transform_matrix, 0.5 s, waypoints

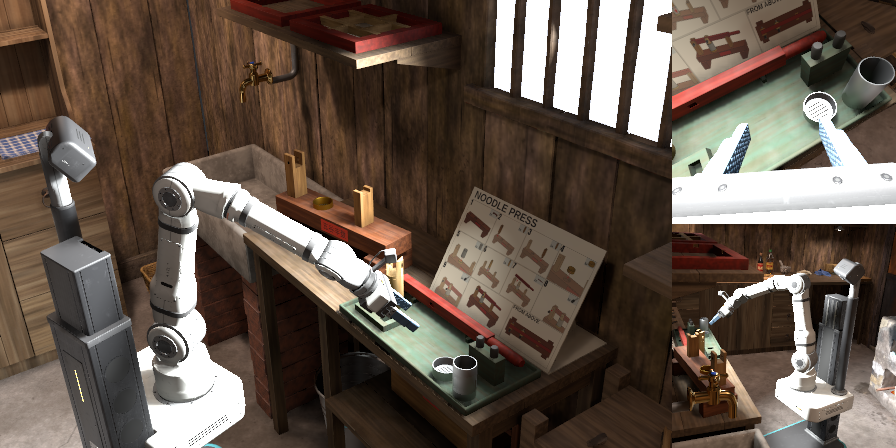R 346 -491 134, 53 -45 -72, -65 -76 -1, 73. Camera -791 -1380 1129, 64 61 -47, 67 -74 -5
matrix: 0.540 -0.654 0.531 0.346 -0.473 -0.757 -0.451 -0.491 0.696 -0.008 -0.718 0.134; gripper: 0.073

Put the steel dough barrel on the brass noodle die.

matrix: 0.479 -0.736 0.478 0.299 -0.527 -0.677 -0.514 -0.624 0.702 -0.006 -0.712 0.106
